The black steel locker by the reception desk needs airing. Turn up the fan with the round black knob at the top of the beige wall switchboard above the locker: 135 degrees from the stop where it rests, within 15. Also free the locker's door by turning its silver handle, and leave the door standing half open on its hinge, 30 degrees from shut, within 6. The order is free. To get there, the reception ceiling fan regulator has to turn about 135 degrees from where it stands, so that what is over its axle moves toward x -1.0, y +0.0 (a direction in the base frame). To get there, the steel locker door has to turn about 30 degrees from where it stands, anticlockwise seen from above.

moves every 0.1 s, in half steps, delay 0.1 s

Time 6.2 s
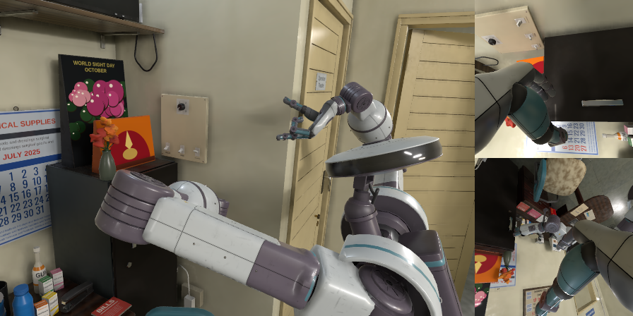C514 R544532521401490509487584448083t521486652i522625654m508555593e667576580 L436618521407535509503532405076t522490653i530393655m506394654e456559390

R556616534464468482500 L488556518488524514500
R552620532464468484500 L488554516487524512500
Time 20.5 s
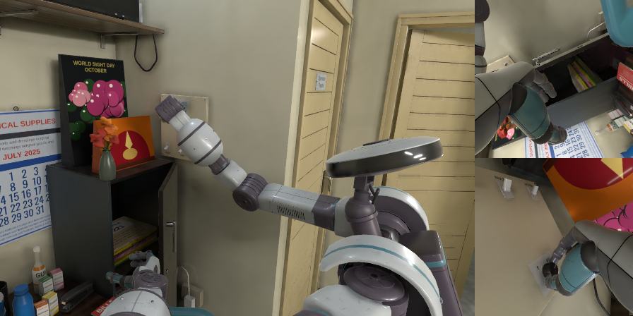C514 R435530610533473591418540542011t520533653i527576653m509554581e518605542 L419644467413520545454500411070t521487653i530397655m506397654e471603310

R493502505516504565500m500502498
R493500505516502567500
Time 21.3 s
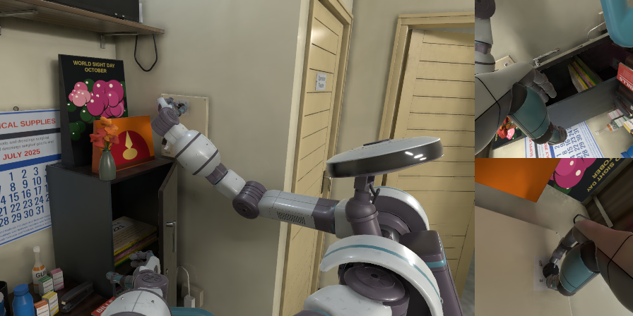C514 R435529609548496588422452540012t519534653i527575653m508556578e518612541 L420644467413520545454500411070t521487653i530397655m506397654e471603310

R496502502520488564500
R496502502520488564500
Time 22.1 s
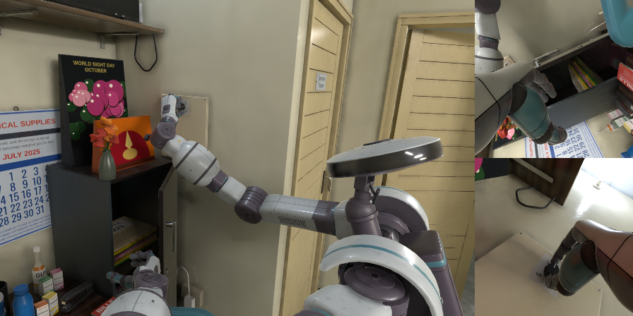C514 R436529609529504596484402509012t520534653i524576653m509556578e520618543 L420644467413520545454500411070t521487653i530397655m506397654e471603310

R495504505508494513500
hold
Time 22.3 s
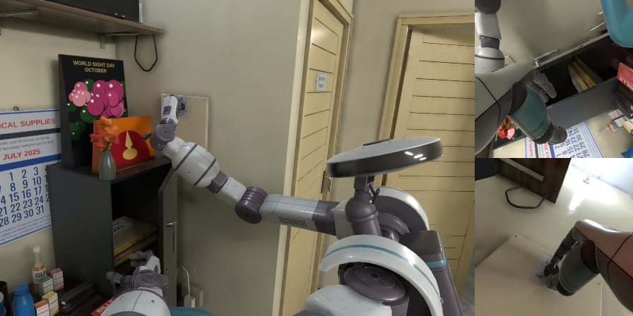C514 R436529609527503596491401505012t520534653i524576653m509556578e521618543 L420644467413520545454500411070t521487653i530397655m506397654e471603310

R493502505
Rt510533488i504476490
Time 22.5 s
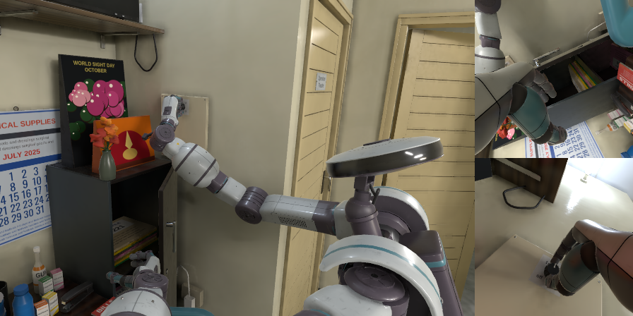C514 R436529609527502596492400504012t520534653i524576653m509556578e521619543 L420644467413520545454500411070t521487653i530397655m506397654e471603310

hold
hold
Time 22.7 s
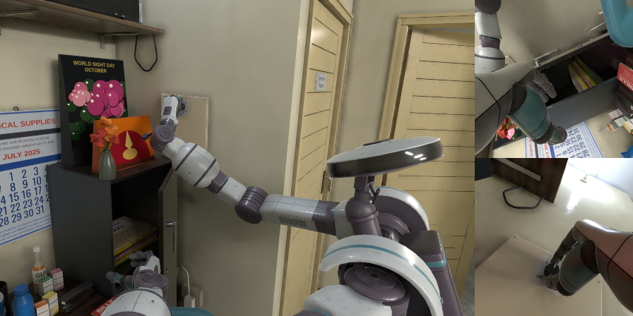C514 R436529609527502596492400504012t520534653i524576653m509556578e521618543 L420644467413520545454500411070t521487653i530397655m506397654e471603310

hold
hold
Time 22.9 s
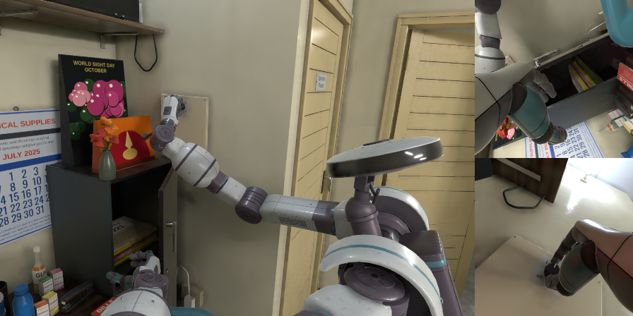C514 R436529609527502596492400504012t521534653i524576653m509556578e521619543 L420644467413520545454500411070t521487653i530397655m506397654e471603310

hold
hold
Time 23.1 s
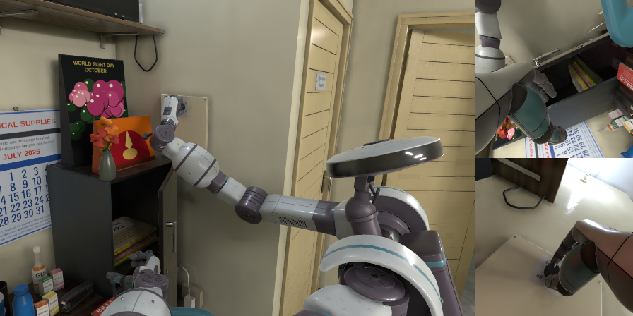C514 R436529609527502596492400504012t521534653i524576653m509556578e521619543 L420644467413520545454500411070t521487653i530397655m506397654e471603310

R496500502t507522494i502484495
R500500500t502505499i501496499
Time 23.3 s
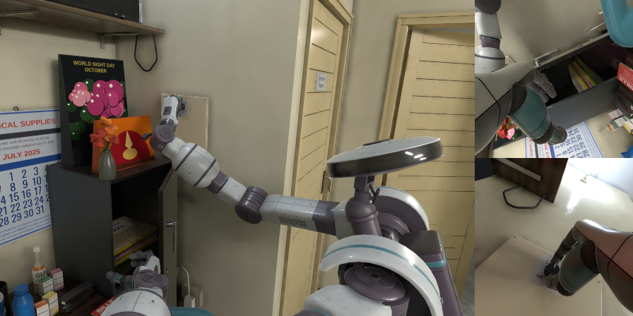C514 R436529609527502596492400504012t521534653i524576653m509556578e521619543 L420644467413520545454500411070t521487653i530397655m506397654e471603310

Rt499500500i500501500
Rt499499500
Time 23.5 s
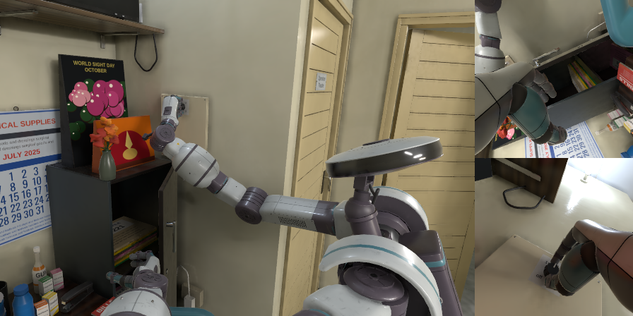C514 R436529609526502596491400504014t522533653i524577654m509556578e521619544 L419644467413520545454500411070t521487653i530397655m506397654e471603310

hold
R500500498t500499500i500501500
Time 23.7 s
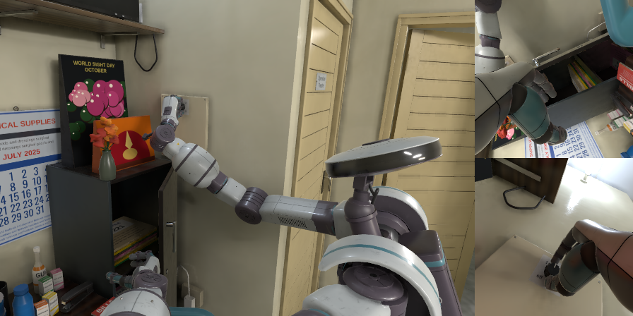C514 R436529609526502597492400504015t520531653i524578654m509556578e521619544 L419644467413520545454500411070t521487653i530397655m506397654e471603310

R497500492t500497500i499503500
R494500483498500496500t500493499i498510500m500499505
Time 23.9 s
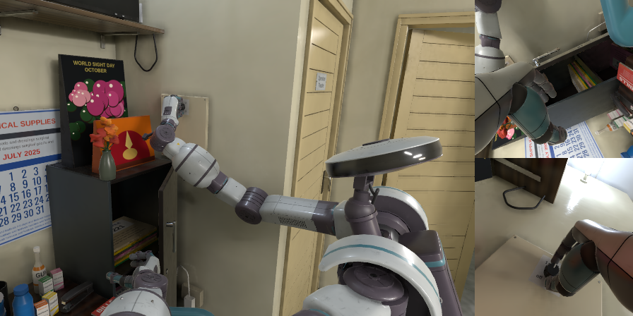C514 R436529609526502597492400504016t520531653i524579654m509556578e521619544 L419644467413520545454500411070t521487653i530397655m506397654e471603310

R490496469492500485500t501491500i498514501m500498509e495502493
R489494459487500471500t501490500i498515501m500499510e493504489
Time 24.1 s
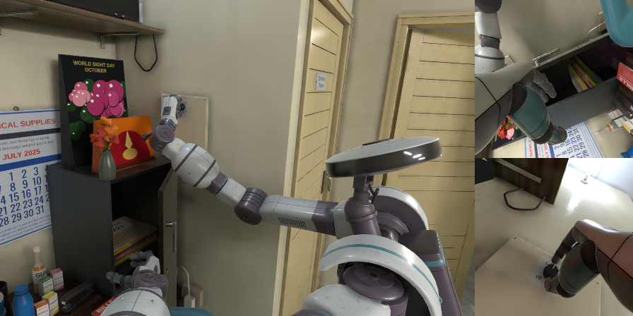C514 R435529607526503597490401505022t520527653i523584654m509555581e521619543 L419644467413520545454500411070t521487653i530397655m506397654e471603310

R487492455481500462500t501490500i499513500m500499509e488502483
R485492455477500456500t500490500i500512500m500500506
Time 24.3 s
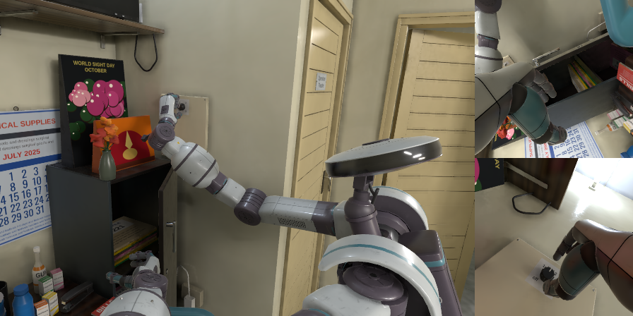C514 R434528602527505596478403511033t521521653i521594655m509554588e520620542 L419644467413520545454500411070t521487653i530397655m506397654e471603310

R482490454477500456500t500489500i500512500
R482486450479500460500t500491500
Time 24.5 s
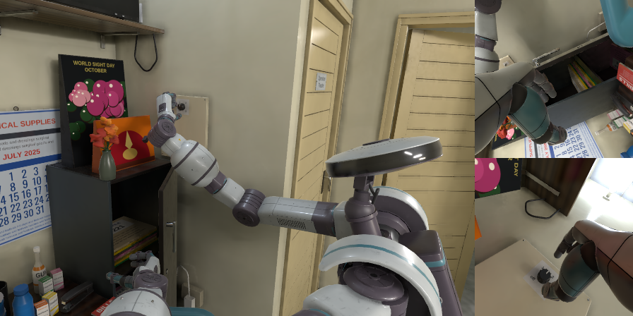C514 R433528598528508596464409518042t521515653i521601654m509554592e518620540 L419644467413520545454500411070t521487653i530397655m506397654e471603310

R485490457485500472500m500500501
R488494469492500485500
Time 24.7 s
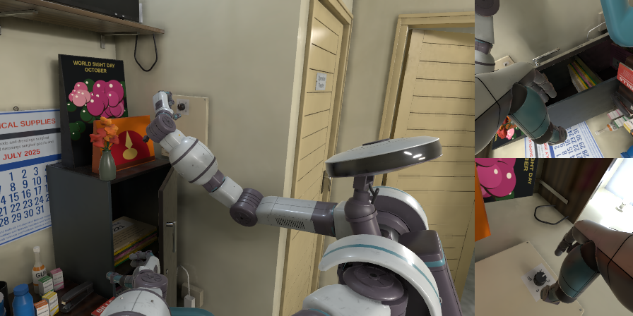C514 R431527593529511595452416524051t521509653i521607655m509554592e516618536 L419644467413520545454500411070t521487653i530397655m506397654e471603310

R494498487
hold
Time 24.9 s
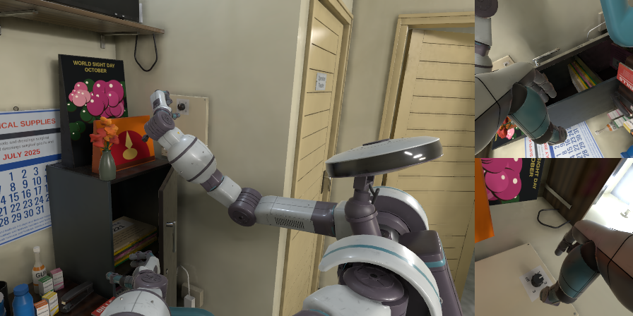C514 R430526590530511595449418526053t521508653i521608655m509554593e514617534 L419644467413520545454500411070t521487653i530397655m506397654e471603310

hold
hold
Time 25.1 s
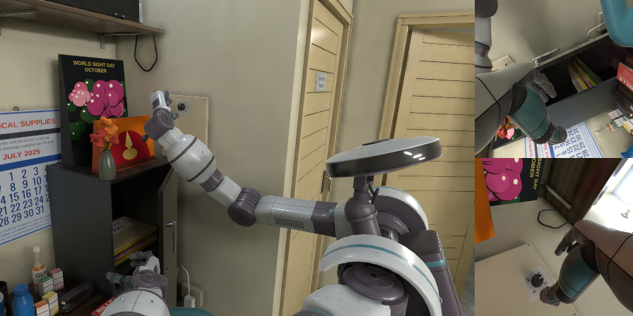C514 R430526590530512595449418526053t521508653i521608655m508554593e514617534 L419644467413520545454500411070t521487653i530397655m506397654e471603310

hold
hold
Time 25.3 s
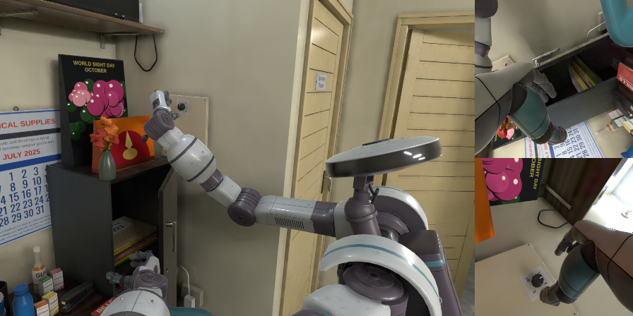C514 R430526590530512595449418526053t521508653i521608655m508554593e514617534 L419644467413520545454500411070t521487653i530397655m506397654e471603310

R500500500
hold
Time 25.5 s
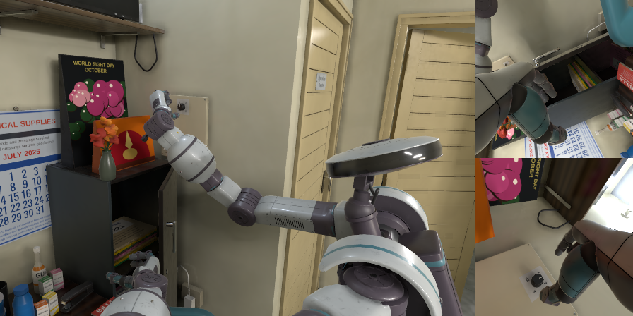C514 R430526590530512595449418526053t521508653i521608655m508554593e514617534 L419644467413520545454500411070t521487653i530397655m506397654e471603310

hold
hold
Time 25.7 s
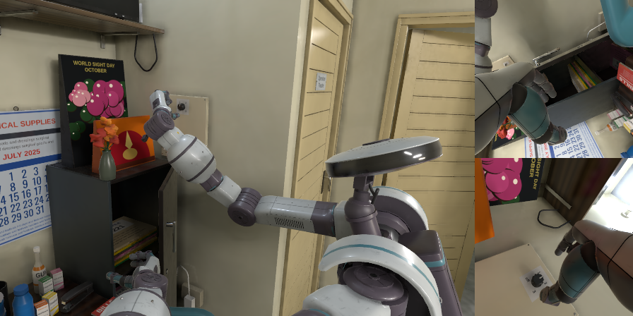C514 R430526590530512595449418526053t521508653i521608655m508554593e514617534 L419644467413520545454500411070t521487653i530397655m506397654e471603310

hold
hold
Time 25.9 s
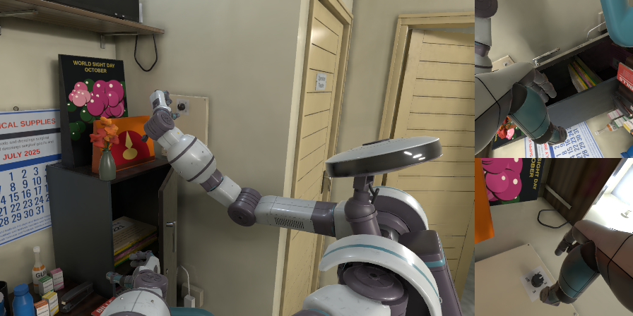C514 R430526590530512595449418526053t521508653i521608655m508554593e514617534 L419644467413520545454500411070t521487653i530397655m506397654e471603310

hold
hold
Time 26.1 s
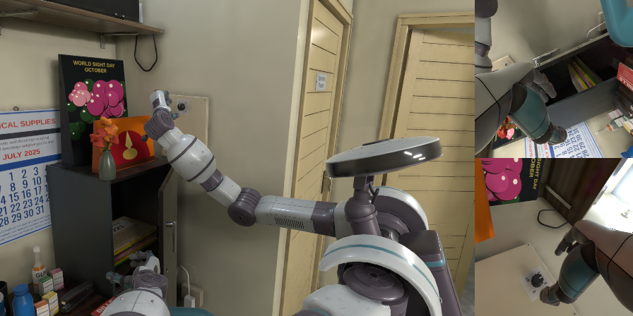C514 R430526590530512595449418526053t521508653i521608655m508554593e514617534 L419644467413520545454500411070t521487653i530397655m506397654e471603310

hold
hold
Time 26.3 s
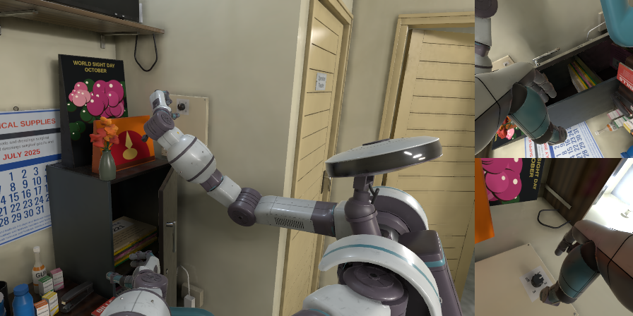C514 R430526590530512595449418526053t521508653i521608655m508554593e514617534 L419644467413520545454500411070t521487653i530397655m506397654e471603310

hold
hold
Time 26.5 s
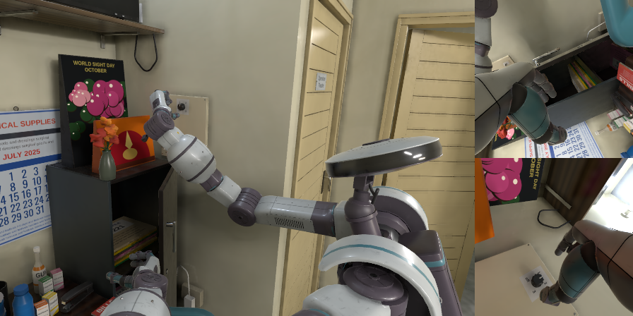C514 R430526590530512595449418526053t521508653i521608655m508554593e514617534 L419644467413520545454500411070t521487653i530397655m506397654e471603310

hold
hold
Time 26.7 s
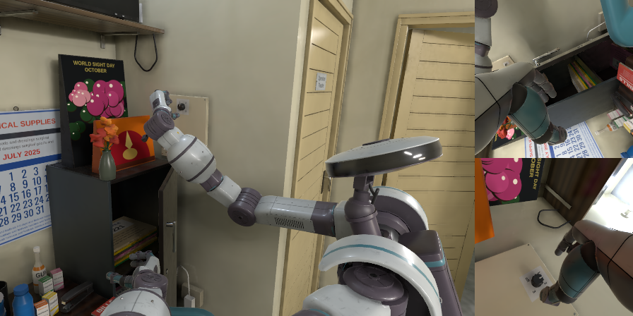C514 R430526590530512595449418526053t521508653i521608655m508554593e514617534 L419644467413520545454500411070t521487653i530397655m506397654e471603310

hold
hold
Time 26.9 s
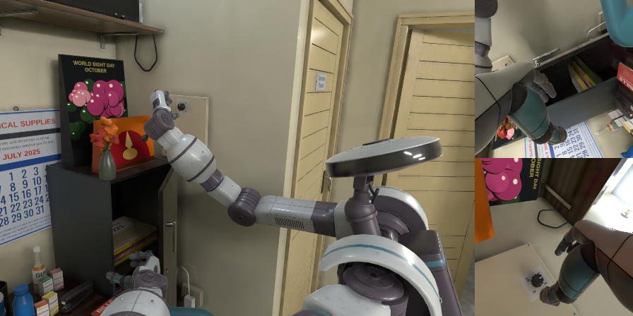C514 R430526590530512595449418526053t521508653i521608655m508554593e514617534 L419644467413520545454500411070t521487653i530397655m506397654e471603310

hold
hold
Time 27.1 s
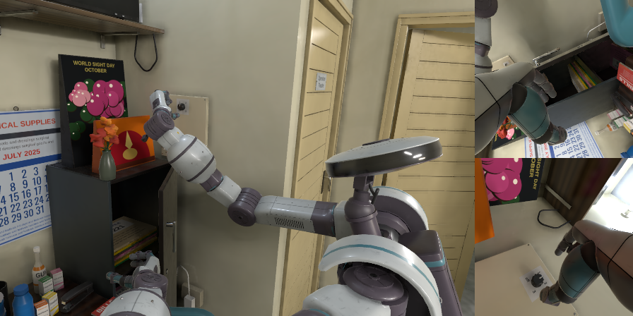C514 R430526590530512595449418526053t521508653i521608655m508554593e514617534 L419644467413520545454500411070t521487653i530397655m506397654e471603310

hold
hold
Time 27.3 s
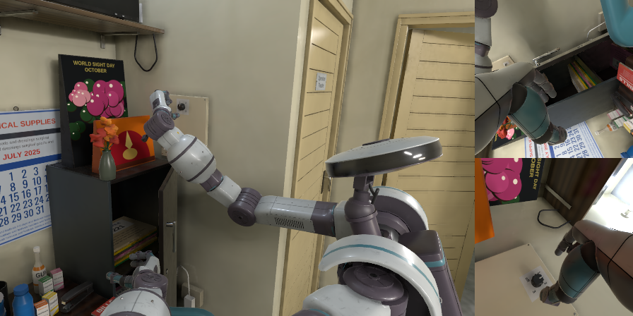C514 R430526590530512595449418526053t521508653i521608655m508554593e514617534 L419644467413520545454500411070t521487653i530397655m506397654e471603310

hold
hold
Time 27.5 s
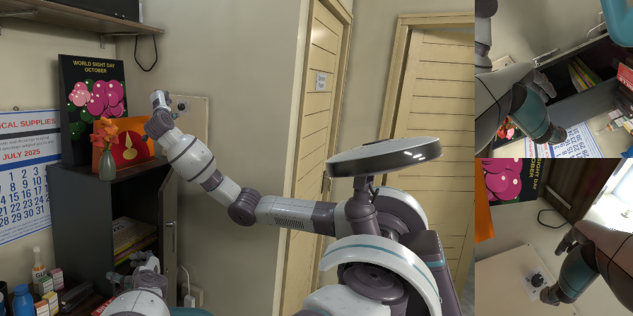C514 R430526590530512595449418526053t521508653i521608655m508554593e514617534 L419644467413520545454500411070t521487653i530397655m506397654e471603310

hold
hold
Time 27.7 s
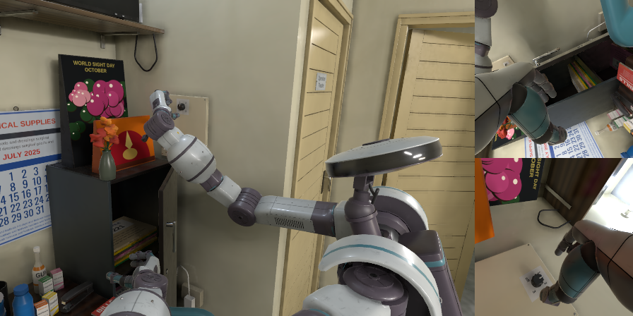C514 R430526590530512595449418526053t521508653i521608655m508554593e514617534 L419644467413520545454500411070t521487653i530397655m506397654e471603310

hold
hold
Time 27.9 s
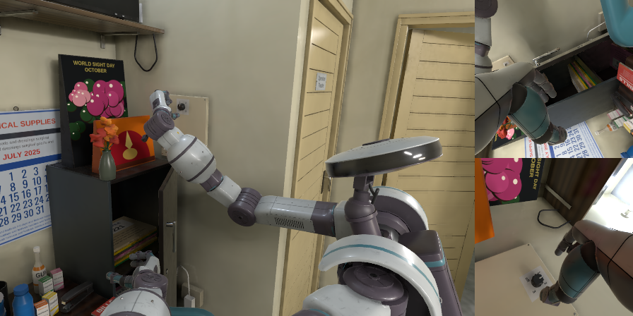C514 R430526590530512595449418526053t521508653i521608655m508554593e514617534 L419644467413520545454500411070t521487653i530397655m506397654e471603310

hold
hold
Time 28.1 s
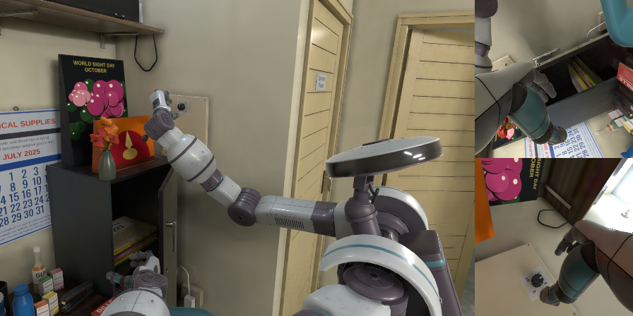C514 R430526590530512595449418526053t521508653i521608655m508554593e514617534 L419644467413520545454500411070t521487653i530397655m506397654e471603310

hold
hold
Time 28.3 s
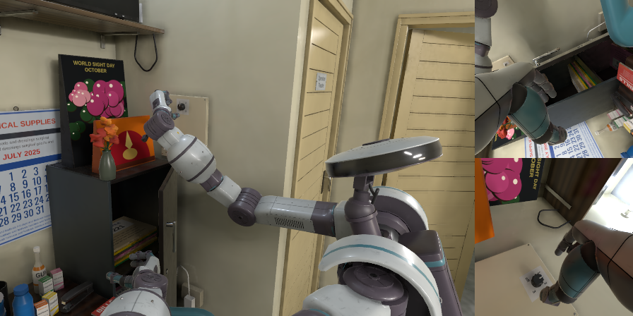C514 R430526590530512595449418526053t521508653i521608655m508554593e514617534 L419644467413520545454500411070t521487653i530397655m506397654e471603310

hold
hold
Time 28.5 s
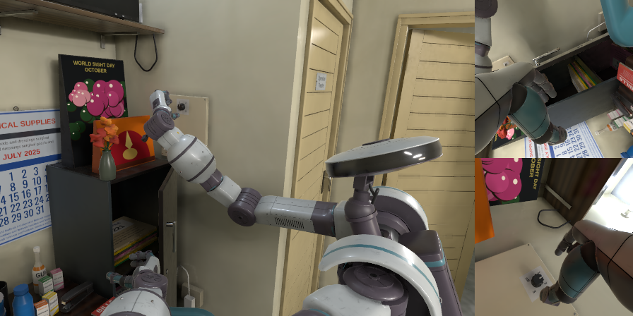C514 R430526590530512595449418526053t521508653i521608655m508554593e514617534 L419644467413520545454500411070t521487653i530397655m506397654e471603310

hold
hold
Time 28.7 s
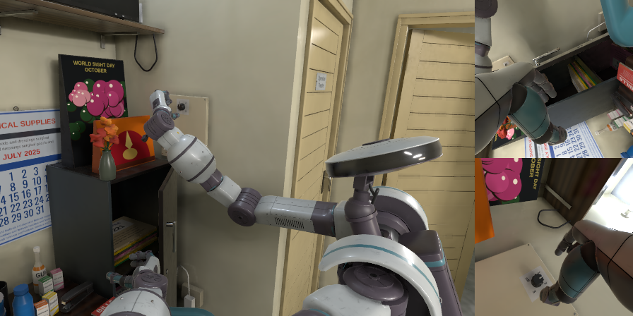C514 R430526590530512595449418526053t521508653i521608655m508554593e514617534 L419644467413520545454500411070t521487653i530397655m506397654e471603310

done
